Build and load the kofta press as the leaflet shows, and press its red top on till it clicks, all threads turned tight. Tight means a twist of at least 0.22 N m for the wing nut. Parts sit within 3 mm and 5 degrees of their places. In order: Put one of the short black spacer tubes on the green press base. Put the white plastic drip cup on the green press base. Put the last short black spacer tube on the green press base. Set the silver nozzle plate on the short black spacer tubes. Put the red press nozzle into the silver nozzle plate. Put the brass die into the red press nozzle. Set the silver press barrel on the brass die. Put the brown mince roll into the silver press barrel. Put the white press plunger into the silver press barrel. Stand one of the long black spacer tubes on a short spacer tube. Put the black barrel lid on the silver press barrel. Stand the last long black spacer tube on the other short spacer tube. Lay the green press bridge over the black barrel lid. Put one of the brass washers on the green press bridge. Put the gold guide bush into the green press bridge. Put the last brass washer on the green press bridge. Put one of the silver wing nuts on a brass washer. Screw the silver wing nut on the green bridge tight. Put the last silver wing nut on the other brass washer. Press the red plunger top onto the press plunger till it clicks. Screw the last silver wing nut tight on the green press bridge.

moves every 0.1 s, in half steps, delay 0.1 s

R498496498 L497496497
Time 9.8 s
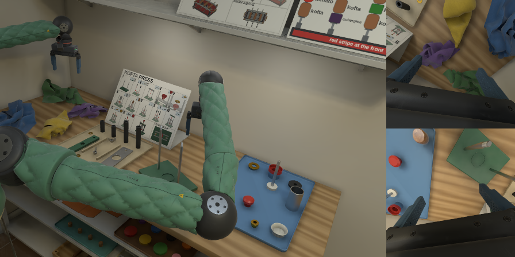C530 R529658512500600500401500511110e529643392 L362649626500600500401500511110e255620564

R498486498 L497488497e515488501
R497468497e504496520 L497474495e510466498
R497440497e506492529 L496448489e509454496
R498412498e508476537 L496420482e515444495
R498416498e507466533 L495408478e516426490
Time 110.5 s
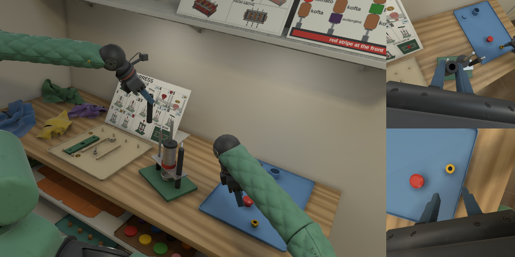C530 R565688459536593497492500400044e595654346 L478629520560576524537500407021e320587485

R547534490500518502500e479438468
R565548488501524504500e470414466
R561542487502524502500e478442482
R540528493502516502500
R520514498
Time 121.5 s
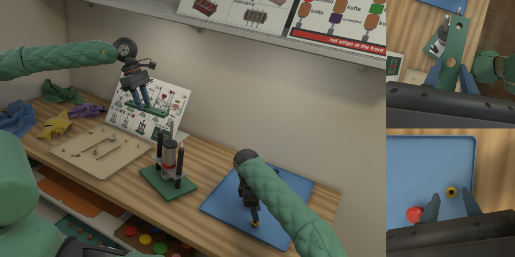C530 R580700457533594490472499404044e590640339 L476634516535591477447499415036e335613507

L571492480500534498500
L574502482500536498500e609522511
L573510486500534500500
L556510492500526500500
L538510496502518500500
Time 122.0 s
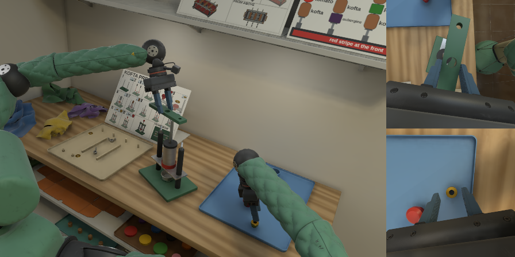C530 R580700457533594490472499404044e590640339 L495636512527590467424498435036e359618509

L516504497502510498500
hold
hold
hold
hold
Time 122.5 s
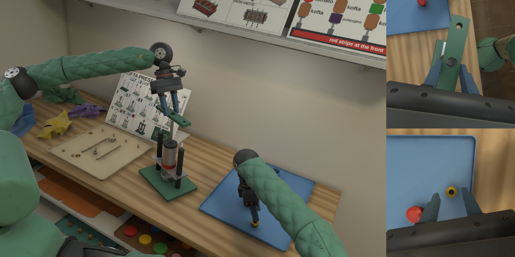C530 R580700457533594490472499404044e590640339 L497637512526590466421500439036e362619509

hold
L498504498
L496512499500500502500
L496516499
L498514498
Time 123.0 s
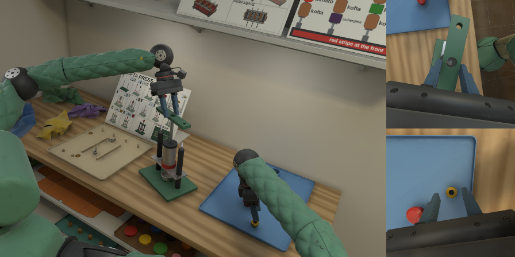C530 R580700457533594490472499404044e590640339 L497640512525591466421499439036e362620510

L498520498
L498528498
L498550498e507528513
L498568498e501536516
L496572499e501536516
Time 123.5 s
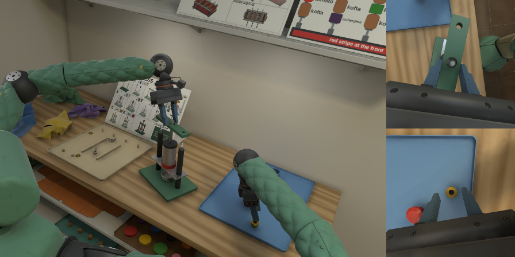C530 R580700457533594490472499404044e590640339 L497652512525591466421499439036e360625513

L496564499
L498544498
L499522496
L497506497
hold
